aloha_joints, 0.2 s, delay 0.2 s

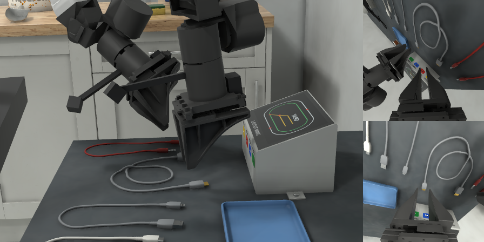R joints 19 42 75 56 92 17, 465 -156 52, 13 0 -99, -3 100 0, 27. L joints 34 28 120 -25 78 58, 441 -40 72, 57 -62 -53, -2 64 -77, 13. Camera 345 -876 361, 15 93 -32, 99 -17 -4
[0.590, 0.481, 2.100, -0.436, 1.368, 1.008, 0.17, 0.327, 0.729, 1.311, 0.977, 1.608, 0.294, 0.36]

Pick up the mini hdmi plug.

[0.590, 0.481, 2.099, -0.435, 1.368, 1.008, 0.17, 0.330, 0.739, 1.310, 0.964, 1.612, 0.292, 0.37]
